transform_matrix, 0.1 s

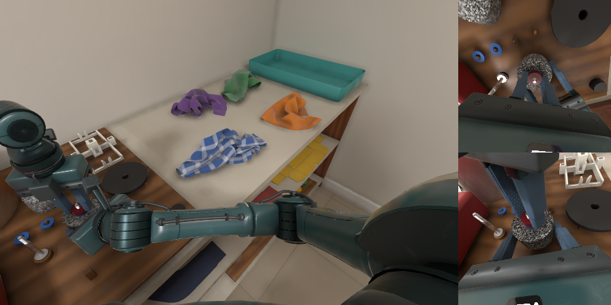R 486 119 894, 70 49 -52, 57 -82 0, 73. L 497 126 935, -1 0 -100, -24 -97 0, 27. Base. Camera 104 -38 1329, 67 -34 -66, -46 -89 0
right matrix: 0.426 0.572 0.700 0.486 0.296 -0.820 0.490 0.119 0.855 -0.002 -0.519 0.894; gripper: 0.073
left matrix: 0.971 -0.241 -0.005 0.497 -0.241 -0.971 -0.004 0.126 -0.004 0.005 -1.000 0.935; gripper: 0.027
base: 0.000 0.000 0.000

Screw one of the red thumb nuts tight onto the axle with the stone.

right matrix: 0.428 0.572 0.700 0.487 0.295 -0.820 0.490 0.119 0.854 -0.004 -0.520 0.894; gripper: 0.063
left matrix: 0.767 -0.642 -0.006 0.497 -0.642 -0.767 -0.001 0.126 -0.004 0.005 -1.000 0.935; gripper: 0.000
